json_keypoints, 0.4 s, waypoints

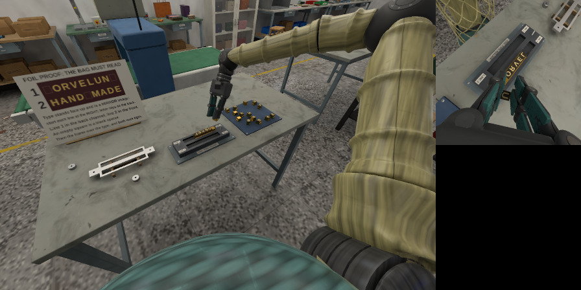R 719 -236 104, -28 40 -87, 82 57 -1, 19. Base. Camera 126 -30 542, 65 -25 -72, -36 -93 0
{"arm": {"points": [752.4, -284.2, 208.3, 702.4, -247.2, 103.8, 734.6, -225.0, 103.6]}, "base": [0.0, 0.0, 0.000]}

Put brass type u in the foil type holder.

{"arm": {"points": [700.1, -189.3, 205.7, 672.7, -135.2, 101.7, 692.0, -129.2, 101.7]}}
